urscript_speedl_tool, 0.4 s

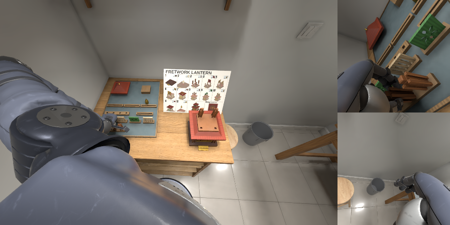R 513 236 154, 0 100 0, 57 0 82, 96, tips 15 -12 123, 21 106 124, 4 106 125, -13 107 122, -28 104 102. L -349 693 368, -34 94 0, -1 0 -100, 14, tips 16 -34 123, 23 -63 125, 6 -62 124, -10 -40 62, -21 -40 56. Base. Head 35 56. Camera 767, 0 83 56, 100 0 0

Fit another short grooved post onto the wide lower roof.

speedl(in_tool([0.000, 0.000, 0.000, 0.00, 0.00, 0.00]), a=5) # right
rq_move(0) # right
set_thumb([0.000, 0.000, 0.000]) # right
set_index([0.000, 0.000, 0.000]) # right
set_middle([0.000, 0.000, 0.000]) # right
set_ring([0.000, 0.000, 0.000]) # right
set_little([0.000, 0.000, 0.000]) # right
speedl(in_tool([-0.043, 0.000, -0.144, 0.00, 0.00, 0.02]), a=5) # left
rq_move(254) # left
set_thumb([-0.002, 0.002, 0.000]) # left
set_index([0.000, 0.000, 0.000]) # left
set_middle([0.000, 0.000, 0.000]) # left
set_ring([0.000, 0.000, -0.006]) # left
set_little([-0.001, 0.001, -0.005]) # left
set_base([0.000, 0.000, 0.000])
set_head([0.00, 0.00])
